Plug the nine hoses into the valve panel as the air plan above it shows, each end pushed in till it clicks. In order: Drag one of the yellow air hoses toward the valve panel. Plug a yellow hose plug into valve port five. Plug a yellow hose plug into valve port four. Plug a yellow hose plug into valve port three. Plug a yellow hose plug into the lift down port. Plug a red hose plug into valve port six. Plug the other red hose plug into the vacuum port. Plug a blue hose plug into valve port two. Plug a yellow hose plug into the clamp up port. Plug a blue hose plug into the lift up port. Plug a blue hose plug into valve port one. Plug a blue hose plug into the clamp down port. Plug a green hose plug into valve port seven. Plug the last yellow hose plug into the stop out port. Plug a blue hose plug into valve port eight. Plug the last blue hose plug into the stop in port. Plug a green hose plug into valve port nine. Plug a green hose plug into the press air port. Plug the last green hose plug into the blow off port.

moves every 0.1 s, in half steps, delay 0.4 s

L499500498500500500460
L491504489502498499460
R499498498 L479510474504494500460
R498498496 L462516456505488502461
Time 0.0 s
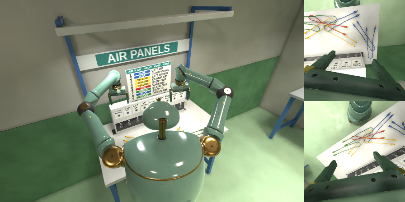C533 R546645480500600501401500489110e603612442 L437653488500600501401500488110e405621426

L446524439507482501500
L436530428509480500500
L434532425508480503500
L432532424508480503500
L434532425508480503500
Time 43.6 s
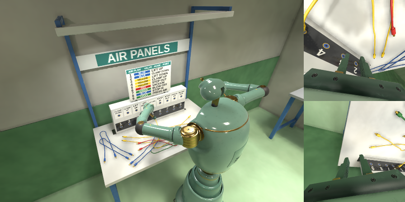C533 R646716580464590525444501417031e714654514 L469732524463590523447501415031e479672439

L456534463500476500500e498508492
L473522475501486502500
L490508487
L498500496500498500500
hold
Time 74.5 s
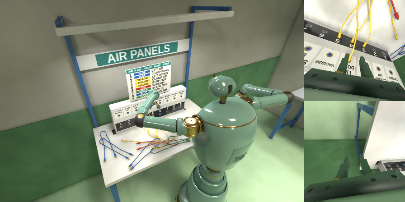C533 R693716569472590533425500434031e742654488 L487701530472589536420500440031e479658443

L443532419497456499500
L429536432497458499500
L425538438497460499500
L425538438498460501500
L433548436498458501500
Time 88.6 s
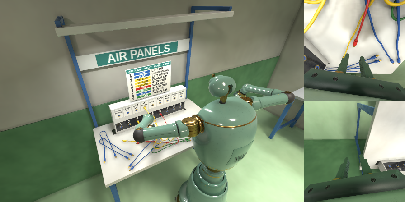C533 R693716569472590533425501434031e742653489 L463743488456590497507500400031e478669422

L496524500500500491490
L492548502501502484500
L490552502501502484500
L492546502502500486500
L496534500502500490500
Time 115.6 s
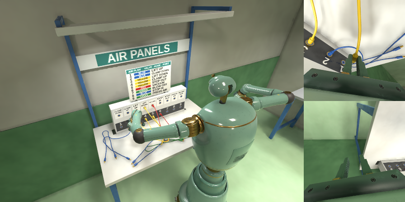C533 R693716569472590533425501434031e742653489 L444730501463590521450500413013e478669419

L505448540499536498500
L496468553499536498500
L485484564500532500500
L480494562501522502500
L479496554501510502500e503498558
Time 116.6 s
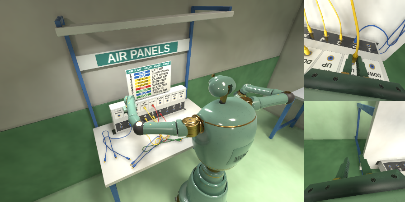C533 R693716569472590533425501434031e742653489 L443706523483591537410500457013e478665435

hold
L499498498
hold
hold
hold
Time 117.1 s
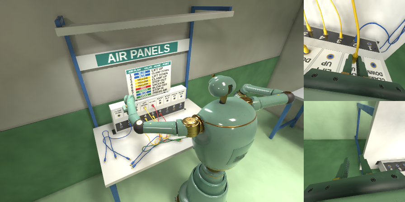C533 R693716569472590533425501434031e742653489 L443706524482591537410500457013e478665436

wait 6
L496510506503500503500
L494522511508500503500
L492526512508500503500
L492522510509500505500
L494512511
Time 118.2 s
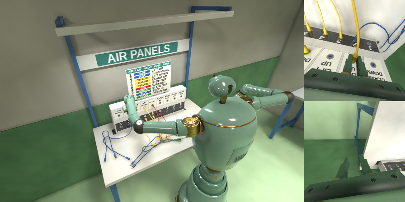C533 R693716569472590533425501434031e742653489 L443706524482591537410500457013e478665436

L496504511
L496500511
L494498511
L492498512
L494498511
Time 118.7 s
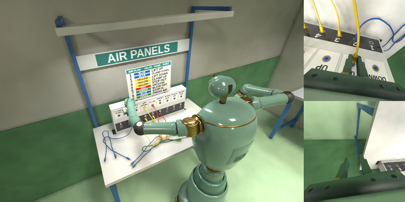C533 R693716569472590533425501434031e742653489 L441712527480588543410500457013e478668435

L492496512
L491496515
L490496518
L489496518
L490496516503498503500
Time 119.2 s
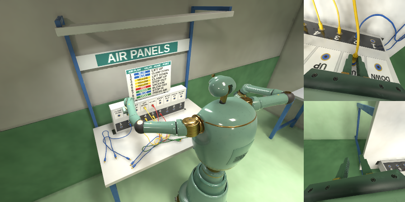C533 R693716569472590533425501434031e742653489 L440712530480588542410500457013e479668440

hold
hold
L497496503
L500496496
hold
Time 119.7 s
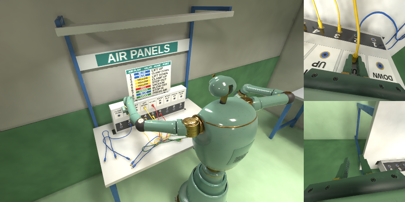C533 R693715569472590533425501434031e742653489 L439712532481589541410500457013e479668444

L501496497
hold
hold
L501496497502500499518
hold
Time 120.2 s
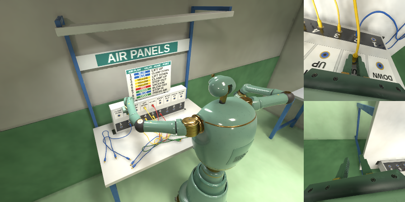C533 R693716569472590533425501434031e742653488 L439712532479588542410500457013e479668442

L501498497
hold
L503486492
L510460478
L510448456498488501500
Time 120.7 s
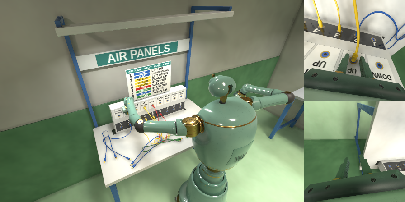C533 R693716569472590533425501434031e742653489 L439712532480588543410500457031e479668441

L502454428498470501500
L495470412499456498500
L490488408499450498500
L491504409497448499500
L494516410497446497500
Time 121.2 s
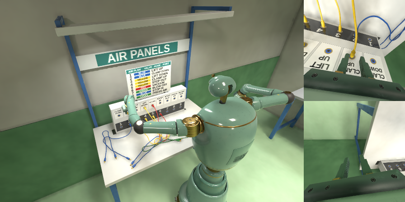C533 R693716569472590533425500434031e742653489 L440704525476588541413499451031e478666436

L496524409498444496500
L496532409499446498500
L498536410497446499500
L501536411497446499500
L501536411499446498500
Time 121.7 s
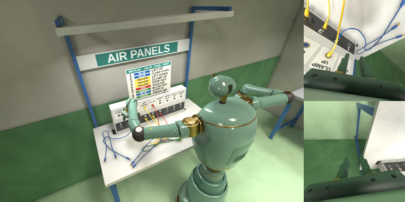C533 R693716569472590533425500434031e742653489 L438703500461588525447500415031e478663417

L498536410499446498500
L499536412499446498500
L501536411499446498500
L502536413499446498500
L502536413499446498500
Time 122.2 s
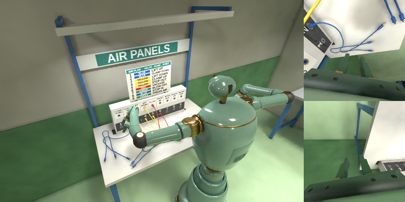C533 R693716569472590533425500434031e742653489 L437713475454589503496501400031e481662404

L500536414499446498500
L499536412499446498500
L502532418499450498500
L501528427499454498500e509500481
L501524440500462500500e506504484
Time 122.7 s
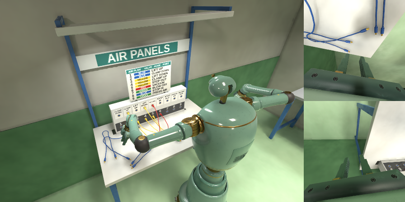C533 R693716569472590533425501434031e742653489 L437723451460589480546501411031e484660396

L500516458500474500500
L500508476500486500500
L502504490500494500500
hold
hold
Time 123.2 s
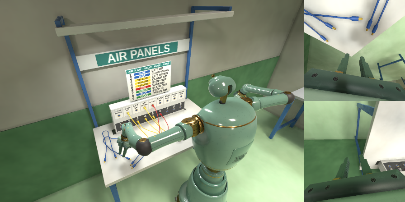C533 R693715569472590533425501434031e742654488 L437731431473590466579500438031e486660390

hold
B500496499
B499487499
B499476499
L505494502 B499468498
B499465497
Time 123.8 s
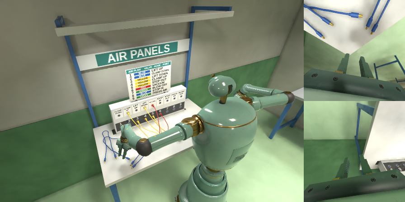C533 R693716569472590533425501434031e742654488 L437732429474590464582500442031e487659390

B499469498
B499479499
hold
hold
hold
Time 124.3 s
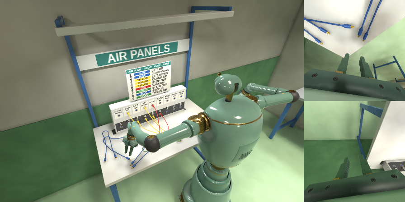C533 R706716574472590533424500435031e755654493 L449732436474590465581500442031e499659396

hold
hold
hold
hold
L499526498
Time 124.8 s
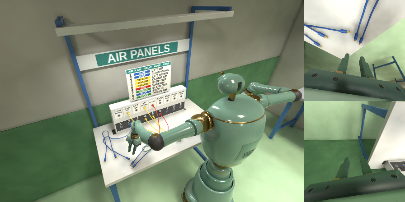C533 R711715576472590533424501435031e760654495 L454732438474590465581500441031e504659398

L500550500
L500554500
L499546498
L499526498
hold
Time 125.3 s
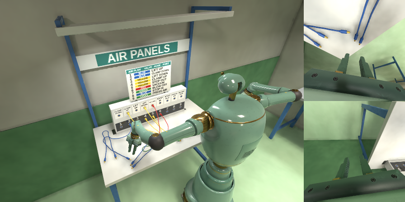C533 R711715576472590533424501435031e760654495 L454734438474590465581500441031e503660399

hold
L496522502508502494496
L493544503515502489500
L491552504515502489500
L494550505513504490500
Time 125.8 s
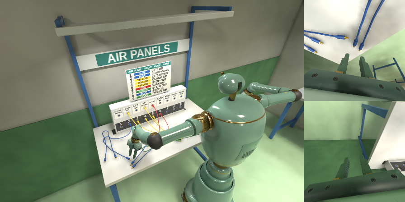C533 R711716576472590533424501435031e759654495 L454744438474590465581500441031e502661402

L497544503510502493500
L498540501
L499536498
L500530500
L500516500
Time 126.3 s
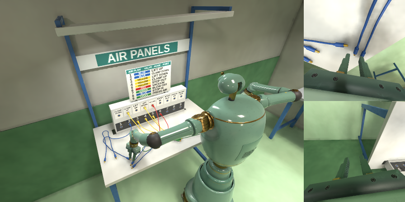C533 R711716576472590533424501435031e759654495 L452755439481595474580499440027e500664405

hold
hold
hold
hold
L500502500
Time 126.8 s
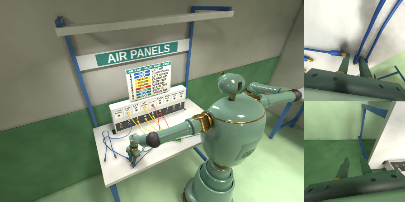C533 R711716576472590533424501435031e759654495 L452764439482596476580500439027e499667409

L500504500
hold
hold
L500500500502500499473
hold
L500500500500500500500
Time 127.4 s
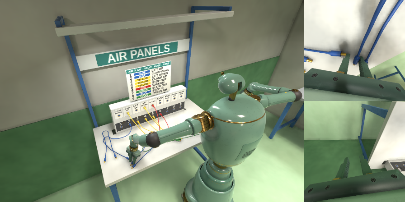C533 R711716576472590533424501435031e760654495 L452764439482596476580500439027e499667409

hold
L500484500500502500500
L503456501500504500500
L513430505498514501500
L527416512498530501500
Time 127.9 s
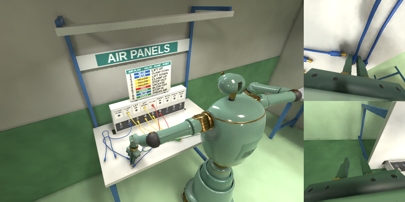C533 R711716576472590533424501435031e760654495 L452764439482596477579500439014e499667409

L535414523498544501500
L535418537496550502500e520482462
L528428551496552502500e512494479
L521438565499554503500
L517446576499554503500
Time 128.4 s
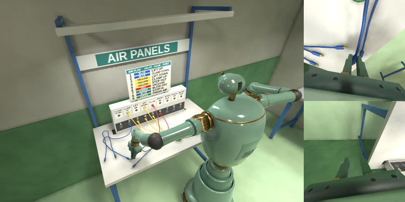C533 R711716576472590533424501435031e759654495 L455751441479595479571500430014e502661401

L513448585497552503500
L510450588499552503500
L510450588502554504500
L510450588502554504500
L512450587500552504500
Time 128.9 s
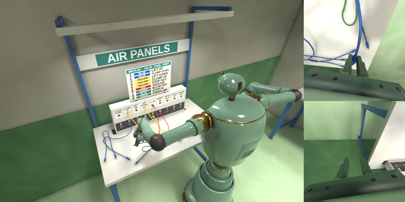C533 R711716576472590533424501435031e760654495 L462730459467594492524500403013e505658396

L510452588502552504500
L507456587502552504500
L505460588503552503500
L502466591503552503500
L500474595504552505500
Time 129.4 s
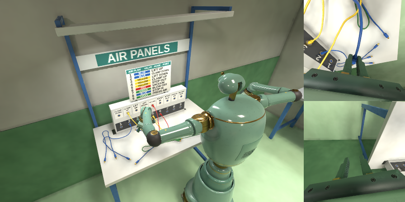C533 R711716576472590533424501435031e760654495 L466716483464593509473499404013e500660406

L494484597504554505500e487504563
L490490597505552502500
L487494596505548502500
L484500584503538503500
L482500566503522503500
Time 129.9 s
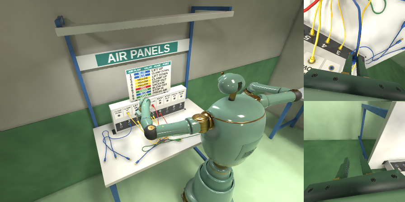C533 R711716576472590533424501435031e760654495 L467707506470592527433500425013e496663420

L483500541
L491498515
L498498501
L499500498500500500500
hold
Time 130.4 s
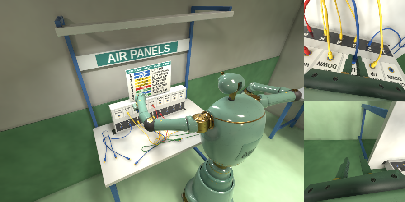C533 R711716576472590533424501435031e760653495 L463706531482590539410500457013e495665440

hold
hold
hold
L498498496
hold
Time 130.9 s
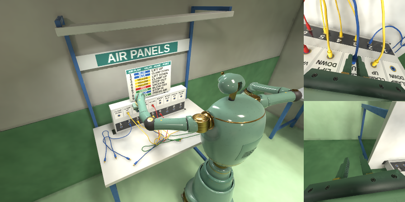C533 R711716576472590533424501435031e760653495 L462706533481590539410500457013e495665442

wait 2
L502500499
hold
L500506500
L498516505497500499500
L497524508495500498500
L497526508495500498500
L495520509
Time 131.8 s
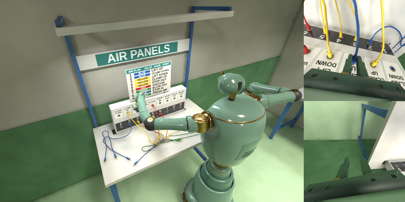C533 R711716576472590533424501435031e760653495 L462706533481590539410500457013e495665442

L495508509497498499500
L496502511
L496500511500500500500
L494498511
L494498511
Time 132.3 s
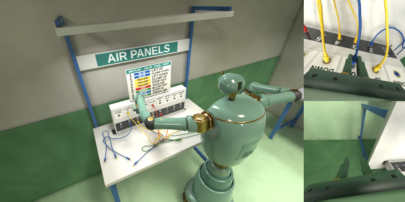C533 R711716576472590533424501435031e760653495 L461712535482592536410500457013e495667446

L492498512
L493496514
L492498517
L490498518
L490498518
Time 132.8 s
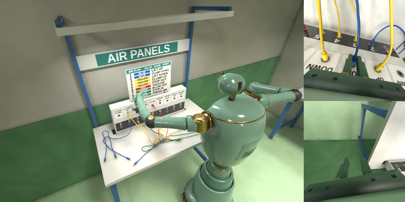C533 R711716576472590533424501435031e760653495 L460713538483592535410500457013e496667451

hold
hold
L499498503
L502498495
L504498494
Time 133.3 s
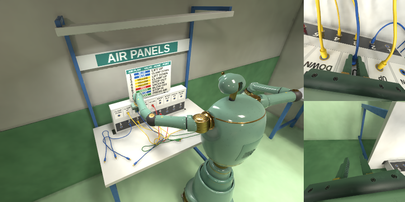C533 R711715576472590533424501435031e760653495 L458713540483592534410500457013e497667456

hold
hold
hold
L503496497500500500518
hold
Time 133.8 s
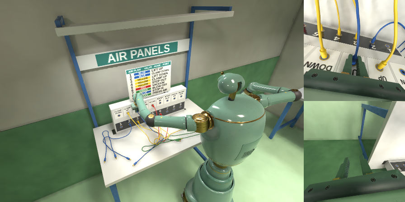C533 R711716576472590533424501435031e759653495 L458713540483592536410500456013e497668453

hold
hold
L501496497
L506474489
L512450473500498500500
L515450442500486500500
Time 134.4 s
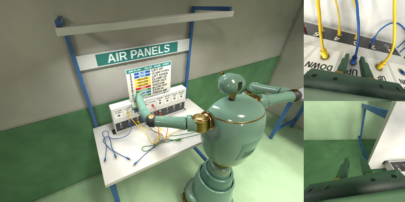C533 R711716576472590533424501435031e760653495 L459712539482592536410500456031e497667453

L516462416500470500500e489472415
L516478400499460498500e495478408
L516492396499456498500
L517500393499454498500
L519504392499454498500
